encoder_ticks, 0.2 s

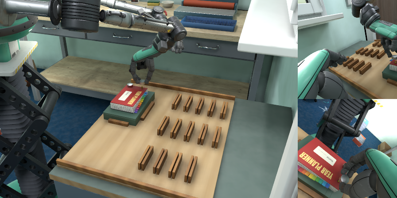R joints 89 9 -111 47 133 -95 -127, 472 -51 105, -4 0 -100, -95 32 3, 15, tips 15 30 125, 24 60 126, 6 61 125, -10 42 59, -21 41 53. L joints 62 39 -67 57 141 -60 -64, 573 128 137, -14 -61 -78, -55 71 -45, 96, tips 15 12 123, 21 -106 124, 4 -106 125, -13 -107 122, -28 -104 102. Torso joints 324. Base. Camera 446 -974 580, 5 86 -52, 100 -6 0
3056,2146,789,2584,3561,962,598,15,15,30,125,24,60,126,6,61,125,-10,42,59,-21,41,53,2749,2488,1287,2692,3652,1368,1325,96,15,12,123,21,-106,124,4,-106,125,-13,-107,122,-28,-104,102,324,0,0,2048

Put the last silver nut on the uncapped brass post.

3044,2130,785,2562,3552,960,596,0,15,33,124,24,58,125,6,59,124,-10,41,61,-21,41,56,2749,2488,1287,2691,3652,1368,1325,96,15,12,123,21,-106,124,4,-106,125,-13,-107,122,-28,-104,102,324,0,0,2048
